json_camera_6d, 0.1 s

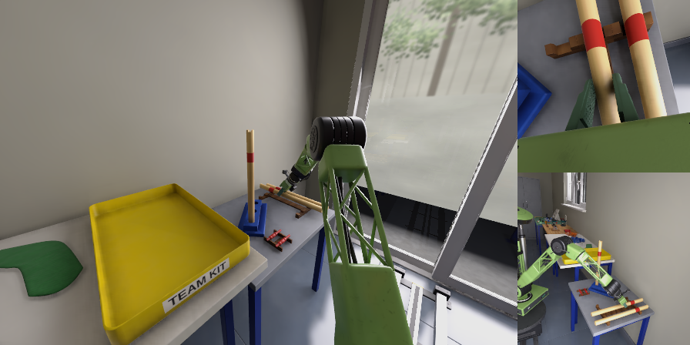R 137 139 1103, -41 64 65, 71 -23 67, 29. Base. Head 0 19. Camera 533, 0 -94 -33
{"arm": {"position": [0.137, 0.139, 1.103], "rotation": [-0.576, -0.733, 0.362, 0.710, -0.228, 0.667], "gripper": 0.029}, "base": [0.000, 0.000, 0.000], "head": [-0.007, 0.336]}

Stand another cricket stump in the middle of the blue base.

{"arm": {"position": [0.133, 0.101, 1.084], "rotation": [-0.563, -0.759, 0.327, 0.700, -0.227, 0.678], "gripper": 0.000}, "base": [0.000, 0.000, 0.000], "head": [-0.007, 0.336]}
